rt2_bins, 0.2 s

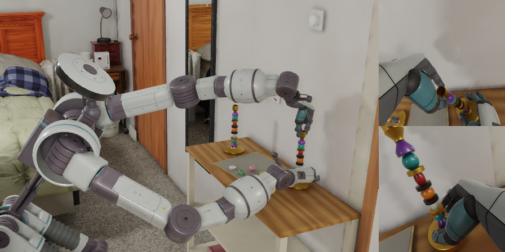R 1048 6 859, 19 80 -56, 98 -15 12, 59, tips 22 18 153, 30 98 155, 6 98 155. L 1040 6 1074, 0 0 -100, -74 -67 0, 11, tips 19 -37 153, 24 -80 155, 9 -55 87. Base. Camera 370 -1829 1787, 10 93 -34, 99 -10 0

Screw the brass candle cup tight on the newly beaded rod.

0 128 128 128 128 128 128 128 128 128 128 128 128 128 128 128 128 128 128 128 128 128 128 255 125 126 128 130 129 128 128 128 128 128 128 128
